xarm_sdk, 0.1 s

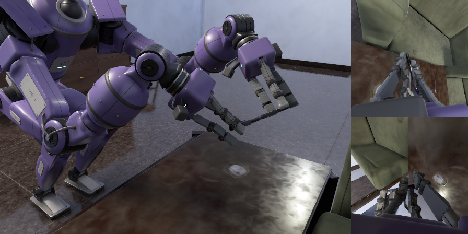R 879 -44 178, 65 43 -63, -74 19 -64, 8. L 952 47 232, 68 -37 -64, 23 -72 66, 9. Camera 1131 -625 463, -55 74 -38, 81 59 0
right.set_servo_cartesian([879.4, -43.5, 177.6, -134.5, 26.3, -80.2])
right.set_gripper_position(53)
left.set_servo_cartesian([951.6, 46.6, 232.3, 134.2, -23.6, 40.2])
left.set_gripper_position(58)

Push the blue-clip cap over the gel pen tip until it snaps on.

right.set_servo_cartesian([879.2, -41.8, 176.6, -134.7, 26.2, -80.1])
right.set_gripper_position(0)
left.set_servo_cartesian([948.8, 52.1, 221.3, 132.7, -17.5, 44.3])
left.set_gripper_position(0)
